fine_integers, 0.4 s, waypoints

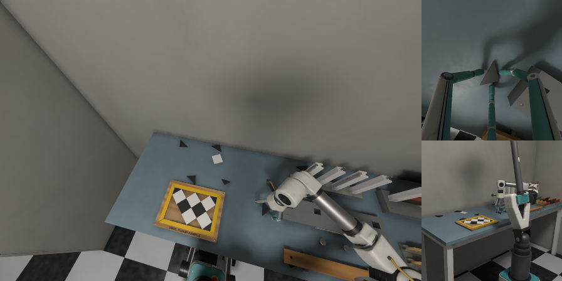R 484 -231 18, 0 0 -100, 1 -100 0, 42, tips 0 -28 200, 23 13 200, -23 13 200. Base. Camera 278 8 861, 54 13 -83, 23 -97 -1
48355,-23092,1791,31370,175,-12,4165,0,-2781,19989,2347,1348,19970,-2321,1340,19960,0,0,0

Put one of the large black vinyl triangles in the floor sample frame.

48412,-23129,1206,31379,170,9,2948,0,-2073,19988,1847,1048,19970,-1821,1040,19960,8,-3,0
